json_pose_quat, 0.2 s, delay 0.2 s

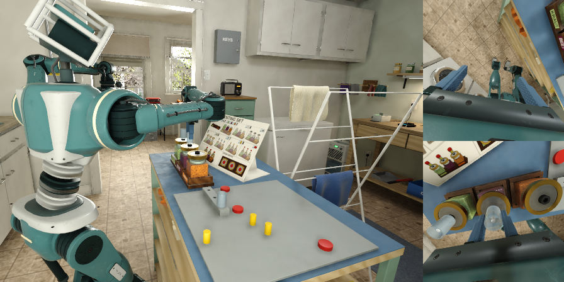R 518 -140 191, 0 0 -100, -64 -77 0, 33. L 352 221 288, 0 0 -100, 0 -100 0, 110. Base. Camera -436 -784 469, 85 46 -25, 49 -87 3
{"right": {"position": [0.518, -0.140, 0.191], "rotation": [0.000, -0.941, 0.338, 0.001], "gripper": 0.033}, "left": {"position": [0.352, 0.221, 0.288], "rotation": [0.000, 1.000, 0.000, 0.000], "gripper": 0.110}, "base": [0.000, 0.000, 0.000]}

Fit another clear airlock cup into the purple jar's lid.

{"right": {"position": [0.518, -0.140, 0.181], "gripper": 0.000}}
